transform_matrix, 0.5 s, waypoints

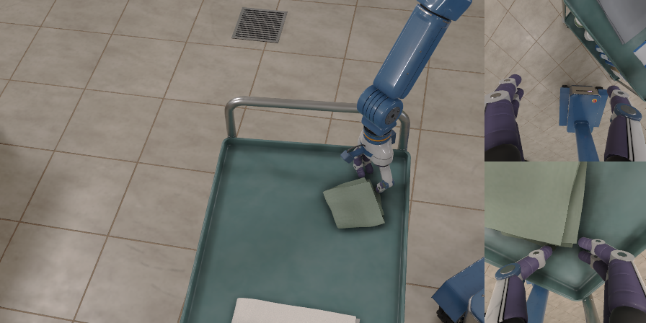R 519 -304 826, 1 0 -100, -6 -100 0, 40, tips 0 -29 145, 12 28 146, -12 28 146. L 658 225 826, 0 0 -100, 0 -100 0, 126, tips 0 75 145, 12 -74 147, -12 -74 147. Camera 1274 558 2261, -29 -57 -77, -85 52 -7
right matrix: 0.998 -0.061 0.008 0.519 -0.061 -0.998 -0.004 -0.304 0.009 0.003 -1.000 0.826; gripper: 0.040; thumb: 0.000 -0.029 0.145; index: 0.012 0.028 0.146; middle: -0.012 0.028 0.146
left matrix: 1.000 0.000 -0.003 0.658 0.000 -1.000 0.000 0.225 -0.003 0.000 -1.000 0.826; gripper: 0.126; thumb: 0.000 0.075 0.145; index: 0.012 -0.074 0.147; middle: -0.012 -0.074 0.147

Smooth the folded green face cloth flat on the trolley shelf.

right matrix: 0.998 -0.059 0.014 0.520 -0.059 -0.998 -0.015 -0.299 0.014 0.014 -1.000 0.826; gripper: 0.019; thumb: 0.000 -0.016 0.142; index: 0.012 0.017 0.144; middle: -0.012 0.018 0.144
left matrix: 1.000 0.000 -0.002 0.659 0.000 -1.000 0.000 0.225 -0.002 0.000 -1.000 0.826
